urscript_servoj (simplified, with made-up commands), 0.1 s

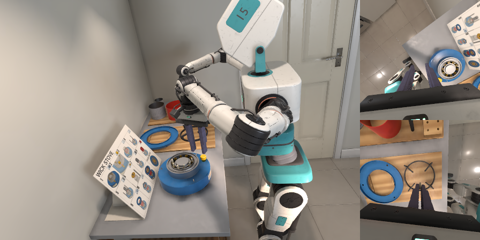R joints 113 58 -111 100 -79 87 -40, 462 -317 193, 0 -1 -100, -98 17 0, 7. L joints 138 64 -110 123 120 -99 -55, 330 270 307, -1 -1 -100, 92 -38 0, 37. Torso joints 398. Base. Camera 182 1012 829, 23 -86 -45, -97 -17 -18
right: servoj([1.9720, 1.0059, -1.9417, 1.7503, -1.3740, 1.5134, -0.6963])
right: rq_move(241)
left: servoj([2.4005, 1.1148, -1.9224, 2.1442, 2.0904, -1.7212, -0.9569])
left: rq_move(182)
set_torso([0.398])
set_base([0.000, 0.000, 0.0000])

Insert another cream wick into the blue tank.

right: servoj([1.9377, 0.8541, -1.8972, 1.7420, -1.3434, 1.4872, -0.5563])
right: rq_move(243)
left: servoj([2.4002, 1.1162, -1.9227, 2.1444, 2.0897, -1.7203, -0.9577])
set_base([0.000, 0.000, -0.0002])
